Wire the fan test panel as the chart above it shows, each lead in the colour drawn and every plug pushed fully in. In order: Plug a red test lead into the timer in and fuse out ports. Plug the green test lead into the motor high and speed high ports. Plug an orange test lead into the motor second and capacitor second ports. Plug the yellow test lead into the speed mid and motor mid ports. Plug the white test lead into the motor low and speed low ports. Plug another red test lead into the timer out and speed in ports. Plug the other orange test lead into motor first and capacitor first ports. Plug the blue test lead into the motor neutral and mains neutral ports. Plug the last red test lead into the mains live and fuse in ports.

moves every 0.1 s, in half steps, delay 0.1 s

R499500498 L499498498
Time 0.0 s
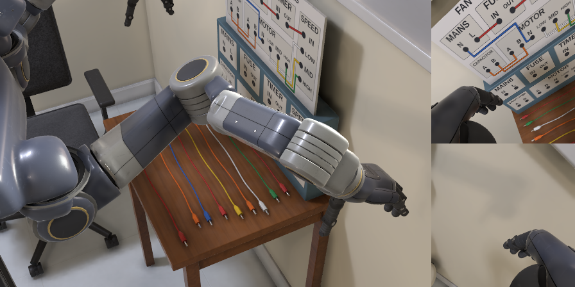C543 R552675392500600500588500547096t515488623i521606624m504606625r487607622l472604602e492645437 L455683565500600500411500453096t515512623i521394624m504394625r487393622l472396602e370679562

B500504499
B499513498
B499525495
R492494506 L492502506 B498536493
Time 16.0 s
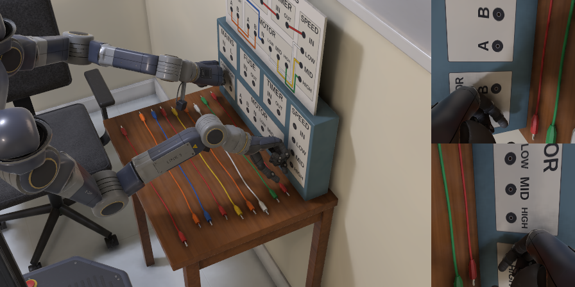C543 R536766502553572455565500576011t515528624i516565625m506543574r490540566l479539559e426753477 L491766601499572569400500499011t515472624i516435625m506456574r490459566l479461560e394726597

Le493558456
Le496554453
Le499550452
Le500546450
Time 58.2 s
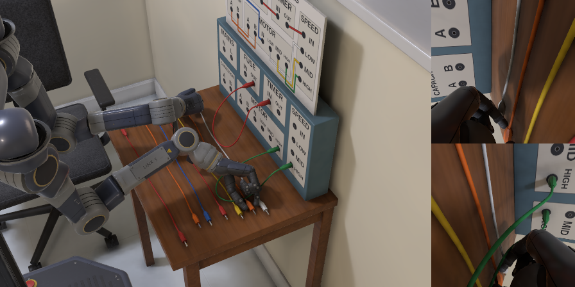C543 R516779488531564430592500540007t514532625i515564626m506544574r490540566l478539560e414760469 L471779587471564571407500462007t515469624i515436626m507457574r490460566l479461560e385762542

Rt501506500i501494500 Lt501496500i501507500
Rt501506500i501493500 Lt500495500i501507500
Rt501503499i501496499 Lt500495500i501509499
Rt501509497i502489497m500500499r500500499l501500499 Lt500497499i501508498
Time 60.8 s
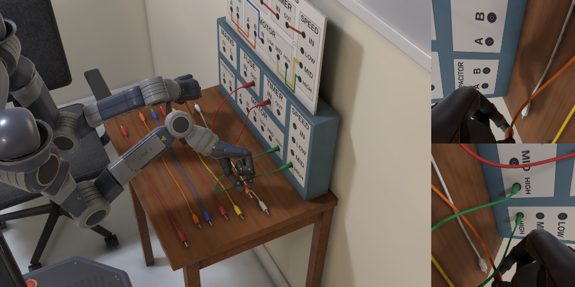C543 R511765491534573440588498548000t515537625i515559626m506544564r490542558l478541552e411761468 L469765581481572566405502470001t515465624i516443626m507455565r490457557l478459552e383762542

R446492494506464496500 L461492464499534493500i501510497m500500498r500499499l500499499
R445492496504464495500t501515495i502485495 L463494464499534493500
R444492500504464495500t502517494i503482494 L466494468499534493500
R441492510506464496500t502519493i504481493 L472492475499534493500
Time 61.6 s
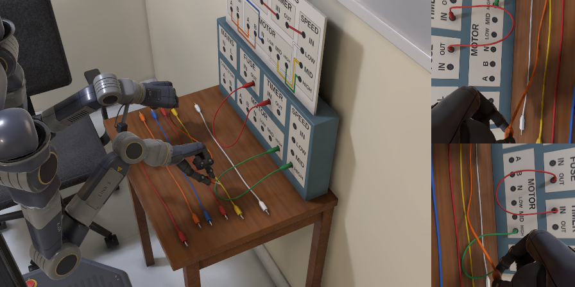C543 R488761497562573471553489584000t514538625i519559627m506545563r490543556l478542551e400766441 L462762572521573565402511519001t516465624i516442626m507455563r490457556l478458551e361766539

R454490576506466496500t505512497i498487496l500500499 L524484519499534493500t502485495i503516494
R456490577506464496500 L523482517499534493500t502483494i503518493
R456490577506464496500 L523484517499534493500t502481493i504519492
R456490577506464496500t505514496i501485495 L525484517499534493500t502479492i504521491
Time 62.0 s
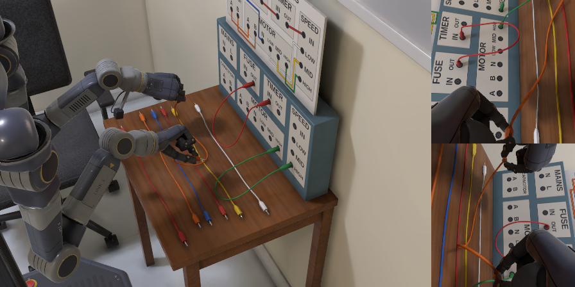C543 R476759517570571495524483595000t513537625i517559627m506545563r490543556l478542550e400766441 L469758576543571555413517546001t516464624i516443626m507455563r490457556l478458551e366766541

R460492578506464496500t503513496i501487495 L525484517499536493500
R468494578506464496500t503514495i502486495 L525486517499536493500
R491498577506464496500t502514495 L524488519499534493500t503480493
R521500572506464496500t502516494i503484494 L523492517499534493500
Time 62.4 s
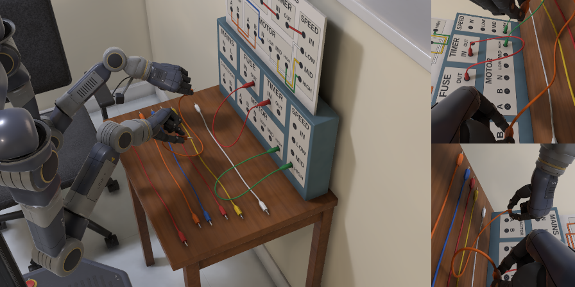C543 R469757536570569517497479598000t515537625i516559627m506545563r490543556l478542550e402766447 L475755580559569541429521567000t515464624i516443626m507455562r490457556l478458551e375764546

R556500557506468496500t501518493i502482493 L522500514501532494500
R584500543506470496500t502520493i503480492e537486577 L520508513501530494500t503481493i503518493
R595500537506470496500t502521492i503478491 L519512511499528493500t503487496i502512496r499500499
R594500534506472496500t502523491i503476490 L519512511499526493500t502490497i501509497
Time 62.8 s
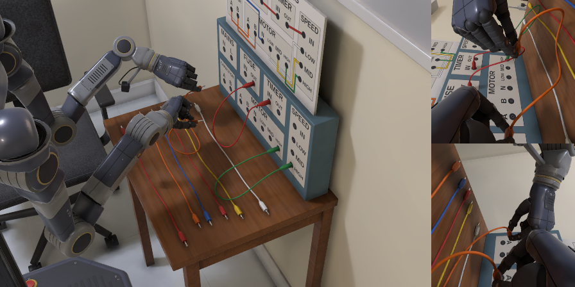C543 R480758548567567534476477594000t514537625i517559626m506545563r490543556l478542550e407764458 L480755583570566527446524581000t515465624i516443626m507455562r490457556l478458551e380762551

R583502529503478497500t503523491 L524512510500522496500t502490497i501510497
R566508529503484497500t504523491 L531514509501514498500
R552514527 L538518508500506500500
R542518525 L541520507500502500500
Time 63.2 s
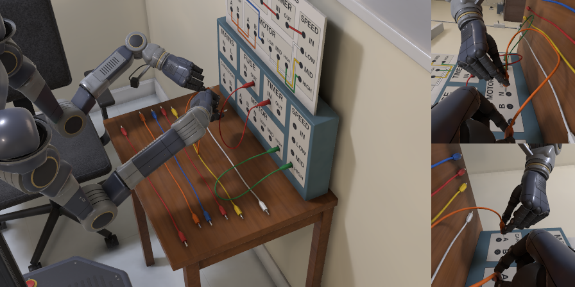C543 R498759557561564547459474588000t510539624i520558626m506545563r490543556l478542550e420758471 L486759585575564515460526588001t516465624i516442626m507455562r489457556l478458551e386759557

R535518524500498500500 L541518507t501489497i502512496
R530516522 L536516507t501487496i502514495
R517510512t508518494i499481492 L521510502t501489497i502512496
Rt508512497i498487495 Lt501490497i501510497
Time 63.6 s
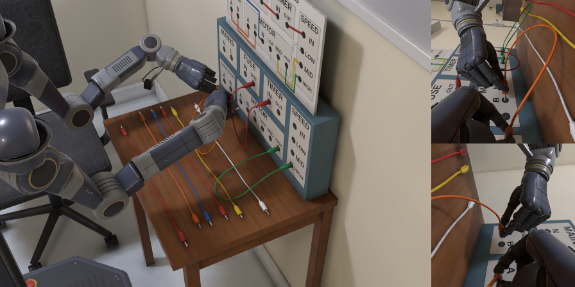C543 R507764563560564548458474587000t508540624i520557626m506545563r490543556l478542550e427753476 L496763587575564514461526588001t516465624i516442626m507455562r489457556l478458551e392756560

Rt508510497i498489496
Rt508511497
hold
hold
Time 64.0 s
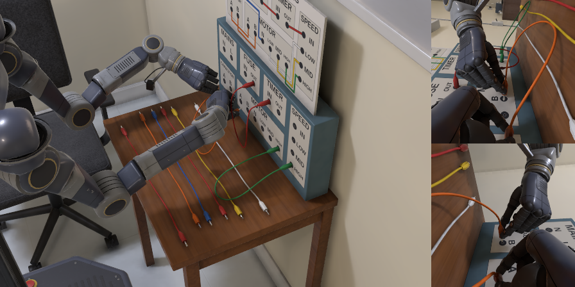C543 R507764563560564548458474587000t511537625i516558626m506545563r490543556l478542550e427753476 L496763587576564514461526588001t516465624i516442626m507455562r489457556l478458551e392756560

L501498498
R500498496
hold
hold
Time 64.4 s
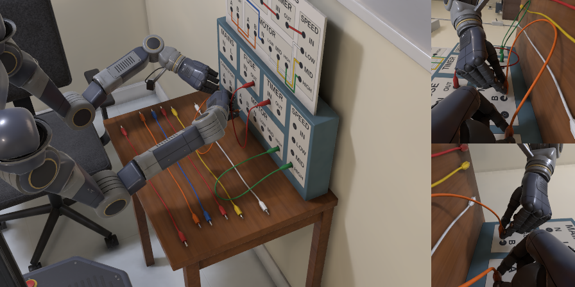C543 R507764563560564548458474587000t512536625i516558626m506545563r490543556l478542550e427753476 L497763587575564514461526588001t516465624i516442626m507455562r489457556l478458551e392756560

hold
R503500499502514496500 L501500507502510496500
R509500500503524493500 L503502514502518494500
R509500500502516494500t503514496i502487496 L504500515500512496500
